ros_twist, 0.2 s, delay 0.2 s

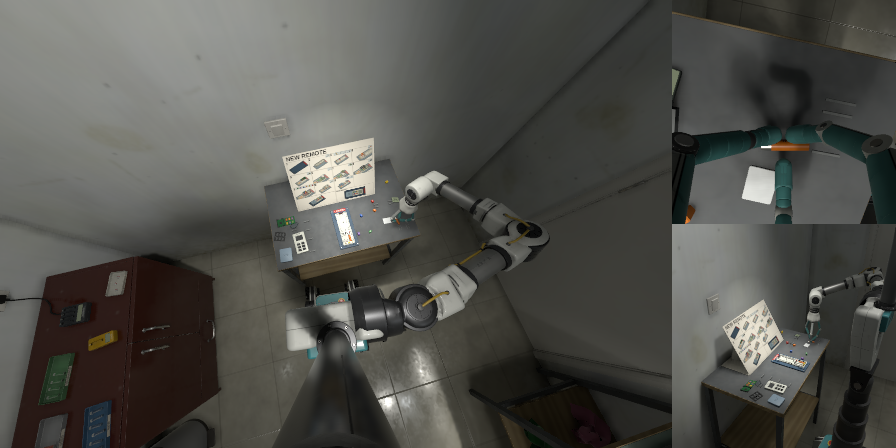R 432 -391 20, -1 0 -100, -98 21 0, 15, tips 0 -9 200, 7 4 200, -21 12 199. Base. Camera 46 -19 1073, 36 -4 -93, -14 -99 -1

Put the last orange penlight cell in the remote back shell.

twist: {linear: {x: 0.000, y: 0.000, z: 0.000}, angular: {x: 0.00, y: 0.00, z: 0.00}}
gripper: {position: 0.015}
thumb: {thumb_x: 0.000, thumb_y: 0.000, thumb_z: 0.000}
index: {index_x: 0.000, index_y: 0.000, index_z: 0.000}
middle: {middle_x: 0.000, middle_y: 0.000, middle_z: 0.000}
cmd_vel: {linear: {x: 0.000, y: 0.000}, angular: {z: 0.00}}
